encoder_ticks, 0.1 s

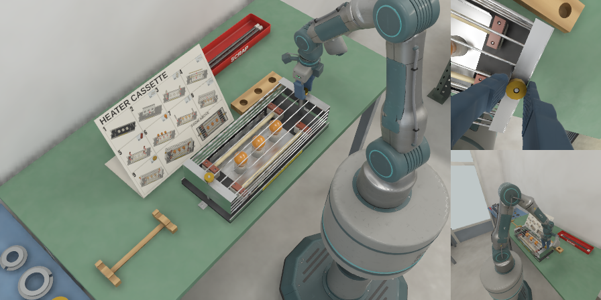R joints 13 11 129 -11 37 167, 417 -119 128, 2 -12 -99, 14 -98 12, 28. Torso joints 173. Base. Camera -171 858 1347, 41 -41 -82, -72 -69 -2
2197,2178,3515,1925,2470,3949,28,173,0,0,2048

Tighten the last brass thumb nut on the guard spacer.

2199,2180,3512,1929,2477,4009,19,173,0,0,2048
